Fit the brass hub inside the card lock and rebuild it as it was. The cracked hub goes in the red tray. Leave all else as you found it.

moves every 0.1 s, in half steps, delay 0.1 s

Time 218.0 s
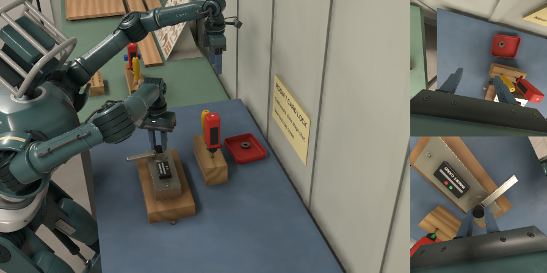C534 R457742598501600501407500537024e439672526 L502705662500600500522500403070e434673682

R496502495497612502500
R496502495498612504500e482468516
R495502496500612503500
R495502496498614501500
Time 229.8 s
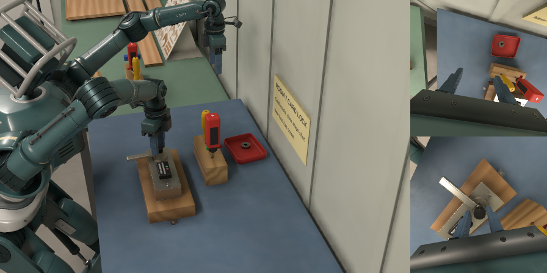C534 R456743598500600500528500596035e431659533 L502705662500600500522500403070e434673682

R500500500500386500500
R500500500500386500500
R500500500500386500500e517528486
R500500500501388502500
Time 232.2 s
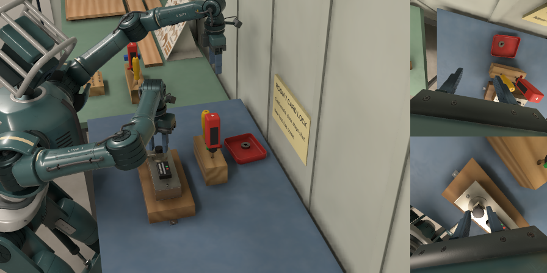C534 R456743598500600501596500471033e445689523 L502704662500600500522500403070e434673682

hold
hold
hold
R498500501500514500500
R500500500500540500500
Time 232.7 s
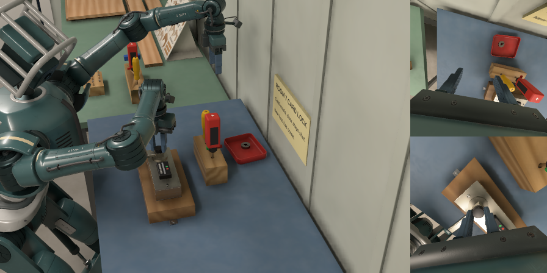C534 R456743598500600501597500474024e445690523 L502705662500600500522500403070e434673682

R500500500500566500500
R500500500500590500500
R500500500500606500500
R500500500500612500500e494476505
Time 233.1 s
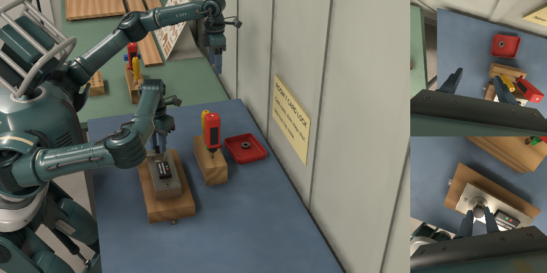C534 R456743598501600501575500434024e445688523 L502705662500600500522500403070e434673682

R502500499500614500500
R502500499500616500500
R502500499500616500500
R503500498500616500500
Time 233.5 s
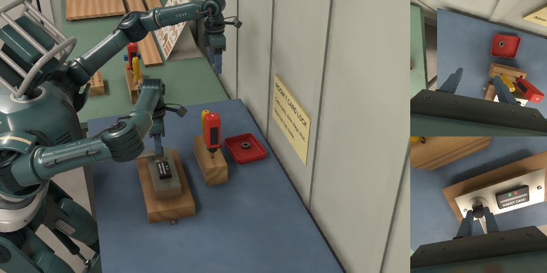C534 R456743598501600500502500400024e444684524 L502705662500600500522500403070e434673682

R502502496500616500500e491474504
R502502496500616500500
R501502494500616500500
R501502494498616501500
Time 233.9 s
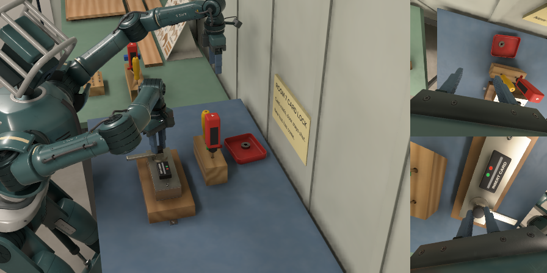C534 R456743598501600500426501433024e442679525 L502705662500600500522500403070e434673682

R501502494498616501500e487472507
R500502493498616501500
R498502494498616501500
R498502494498616501500
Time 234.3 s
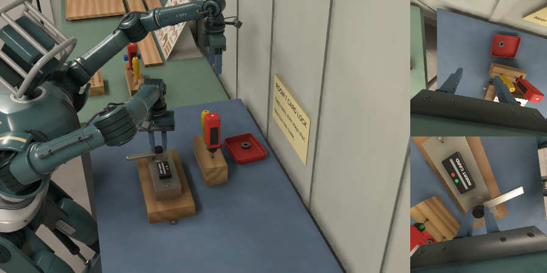C534 R457743599501600501400501501024e440673526 L502705662500600500522500403070e434673682

R495502494498614501500
R495502494497616502500e482466516
R495502494498616504500e480466517
R494502495500616503500e480468517
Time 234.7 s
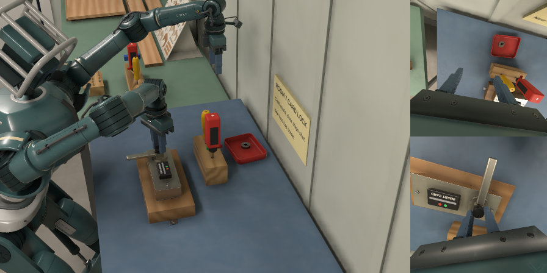C534 R457743598501600500443500582024e436667529 L503705662500600500522500403070e434673682

R495502496500614503500e478470518
R493502497500614503500
R493502497500616503500
R493502497500616503500
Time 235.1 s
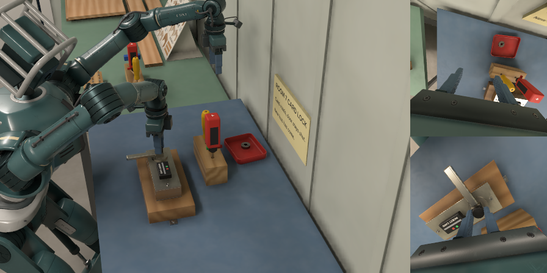C534 R457743598501600500524499597024e431660532 L502705662500600500522500403070e434673682

R494502499498606501500
R494502499498590501500
R496502501500576503500
R496502501500570503500
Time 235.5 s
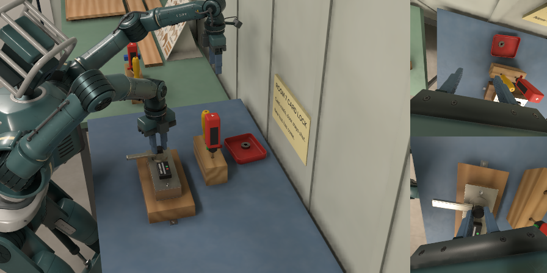C534 R457743598501600500581499559024e426655537 L502705662500600500522500403070e434673682

R496502501498566501500
R497502500498566501500
R497502500500566500500
R497502500500566500500
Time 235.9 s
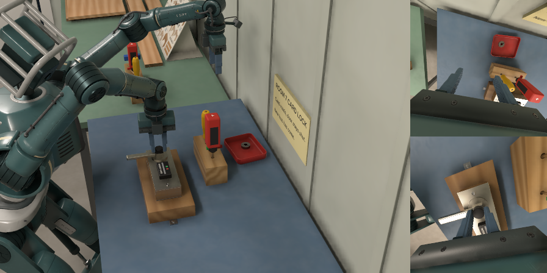C534 R457743598500600500600500507025e422651541 L502705662500600500522500403070e434673682

R497502500500564500500
R498502501501564502500
R497502500500556503500e477490529
R500502500498542501500e468488538
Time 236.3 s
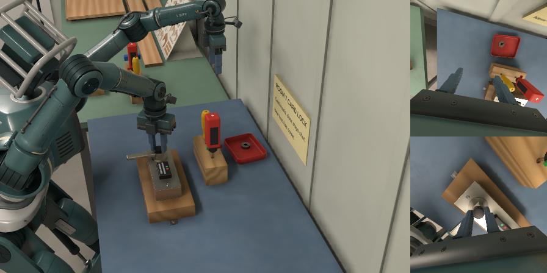C534 R456743598501600501592500461025e418649546 L502705662500600500522500403070e434673682

R500502500500526500500e472490533
hold
R500502500500506500500
hold
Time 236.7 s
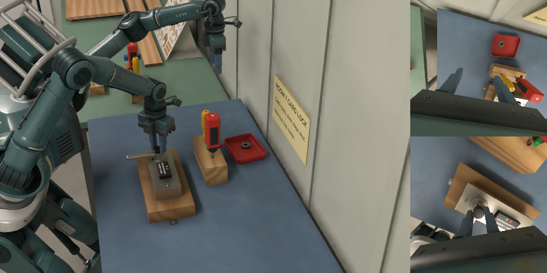C534 R456743598500600501583500444025e413647552 L502705662500600500522500403070e434673682

hold
R500502500500502500525
hold
hold
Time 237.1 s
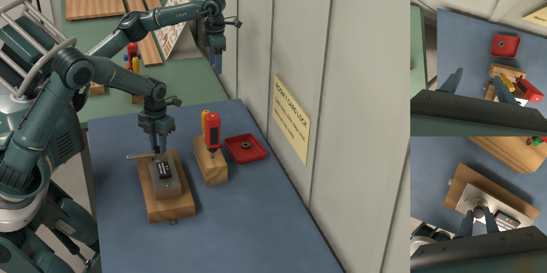C534 R456743598500600501582500443024e413647552 L502705662500600500522500403070e434673682

hold
hold
hold
R500490500
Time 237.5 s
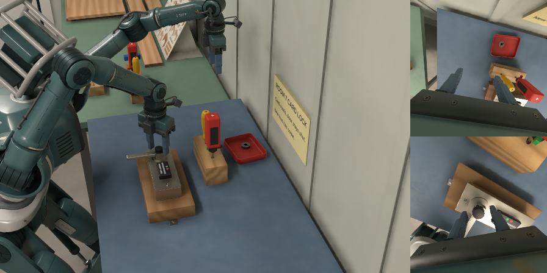C534 R456744598500600501582500443049e413647552 L502705662500600500522500403070e434673682

R500470500
R500452500
R500444500
R500440500
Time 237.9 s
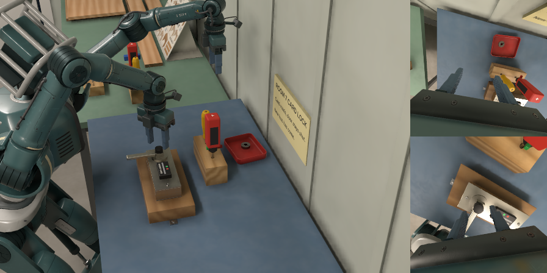C534 R456738598500600501582500443049e411645550 L502705662500600500522500403070e434673682

R500438500
R498444501
R500452500
R500468500
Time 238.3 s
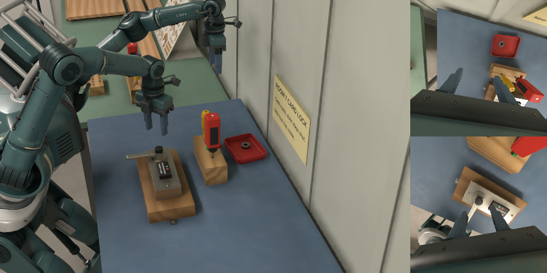C534 R456724598500600501582500442049e407642548 L502705662500600500522500403070e434673682

R500486500
hold
hold
hold
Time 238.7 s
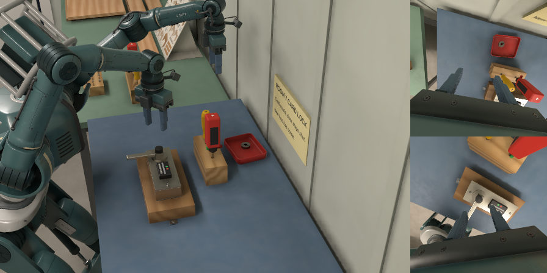C534 R456721598500600501582500442049e406641547 L502705662500600500522500403070e434673682

hold
hold
hold
hold
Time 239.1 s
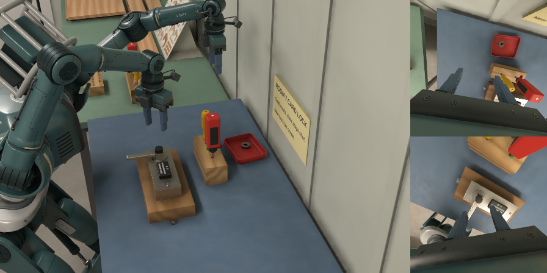C534 R456721598500600501582500442049e406641547 L502705662500600500522500403070e434673682

hold
hold
hold
hold
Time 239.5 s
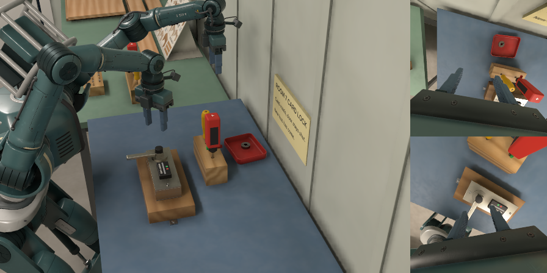C534 R456721598500600501582500442049e406641547 L502705662500600500522500403070e434673682

done
